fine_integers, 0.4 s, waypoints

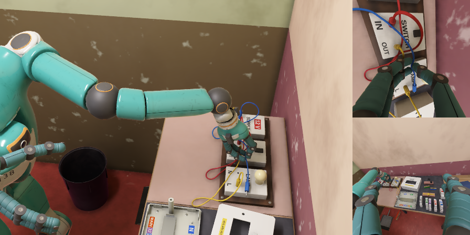R 499 -187 452, 78 53 -34, 50 -85 -18, 126, tips 0 -75 146, 12 74 147, -12 74 147. L 708 347 86, 36 17 -92, 92 8 38, 0, tips 0 10 147, 12 -5 148, -12 -4 148. Base. Camera 867 -481 998, -31 66 -68, 91 42 0
49906,-18723,45239,-22216,-4605,-14643,12610,0,-7490,14558,1151,7364,14674,-1152,7364,14674,70767,34665,8563,19477,21854,5676,0,0,962,14709,1152,-546,14841,-1152,-424,14835,0,0,0

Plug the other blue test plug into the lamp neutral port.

49899,-18704,45234,-22222,-4606,-14641,12610,0,-7487,14560,1151,7360,14675,-1151,7360,14675,69314,34667,13095,20987,19878,3771,0,0,-538,14109,1152,254,14341,-1151,676,14336,-24,20,1
